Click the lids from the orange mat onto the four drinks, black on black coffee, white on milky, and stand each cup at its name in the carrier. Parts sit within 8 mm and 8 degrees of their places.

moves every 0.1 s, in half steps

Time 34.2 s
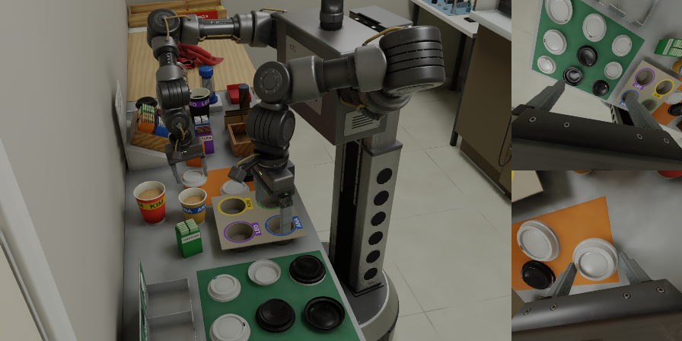C535 R441730571513599502403513481078e425627620 L500672453500600500460500592110e560585448

hold
R501486487
R503468471e511472477
R504446450
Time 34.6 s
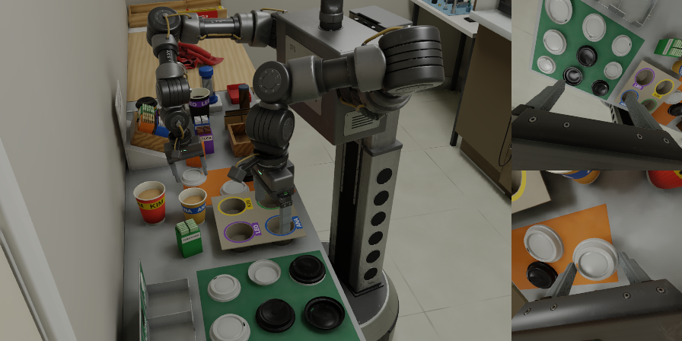C535 R441726567513599502403513481078e426625618 L500672454500600500460500592110e560585448

R506430434
R508420413
R510422397
R512436397
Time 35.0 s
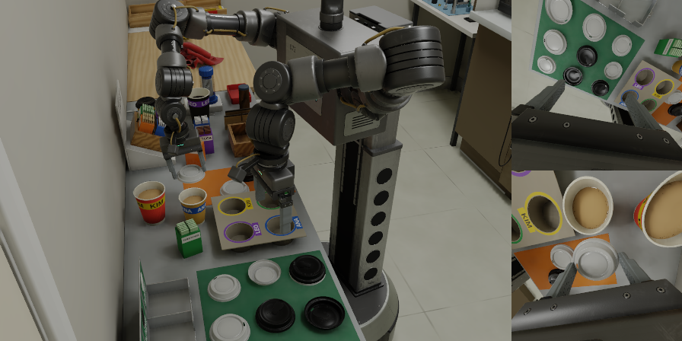C535 R443710549513599503403513481078e432616606 L500672453500600500460500592110e560585448

R510454409
R506474436
R503484458
R501492481
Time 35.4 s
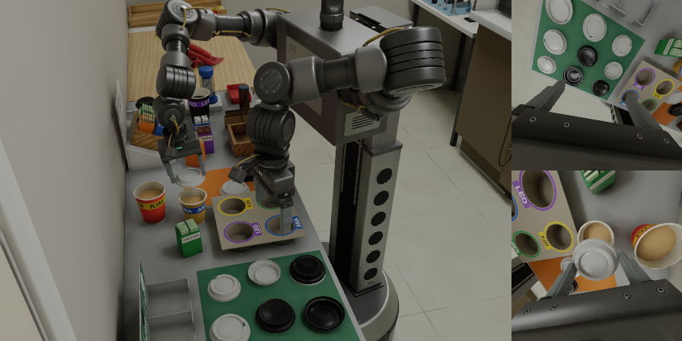C535 R444705537513599503403513481078e440613594 L500672453500600500460500592110e560585448

hold
R500500500
hold
hold
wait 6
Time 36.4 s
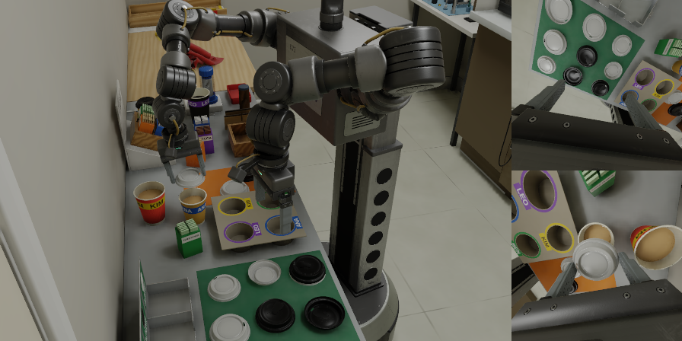C535 R444705536513599503403513481078e440613593 L500672453500600500460500592110e560585448

R501510492
R504522484
R508536475
R506544472
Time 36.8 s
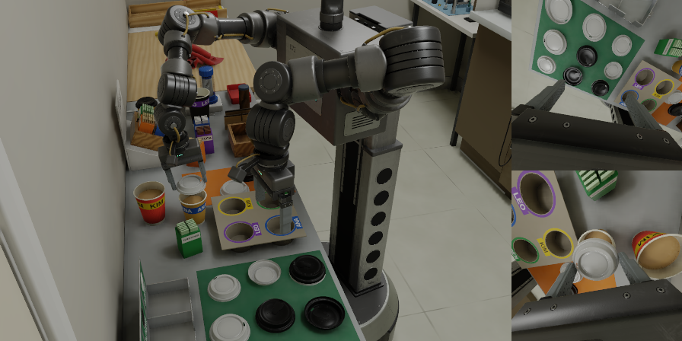C535 R445710533513599503403513481078e442616590 L500672453500600500460500592110e560585448

R505542481
R501530492
R500518500
R499510502500500500508
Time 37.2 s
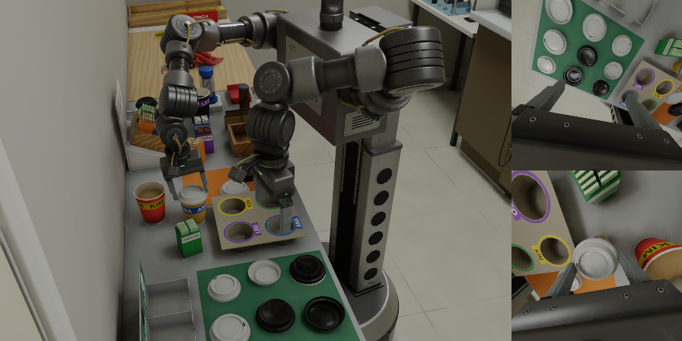C535 R445716531513599503403513481078e443621587 L500672453500600500460500592110e560585448

R500504500
hold
R500502500
hold
hold
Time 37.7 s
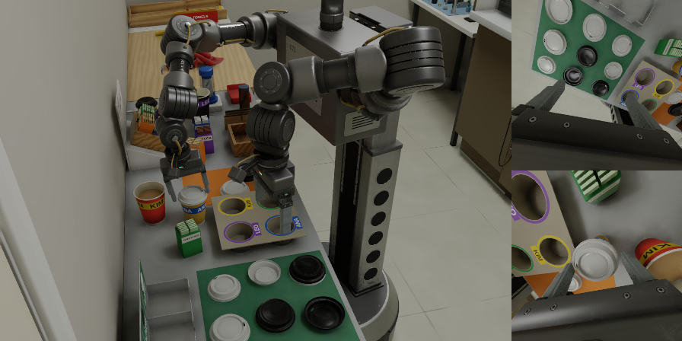C535 R445716531513599503403513481086e443622586 L500672453500600500460500592110e560585448

hold
R502490501
R502480501499500502500
R502476501497500514500
